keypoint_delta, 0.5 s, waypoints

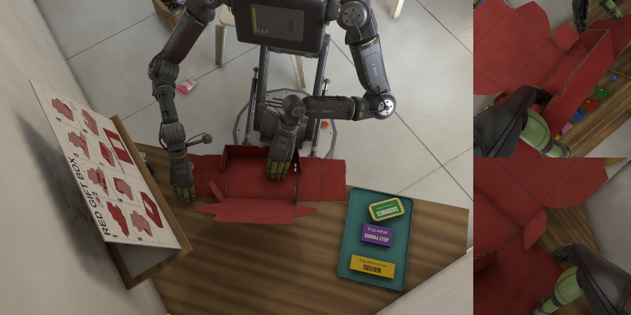R -293 1455 562, 0 99 11, 7 11 -99, 96, tips 15 -12 123, 21 105 124, 4 107 125, -13 107 121, -28 104 103. L 1 1462 630, -2 100 -5, 40 5 91, 96, tips 16 8 123, 21 -106 124, 4 -106 126, -13 -106 122, -28 -103 103. Base. Camera 2315, -9 91 40, 100 9 0

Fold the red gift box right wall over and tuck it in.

R502505530510501496493500505t500500500i500500500m501498500r500500500l500501500 L500511496503495507507506515t500499499i500500500m500504502r500500500l500499499 B500500501
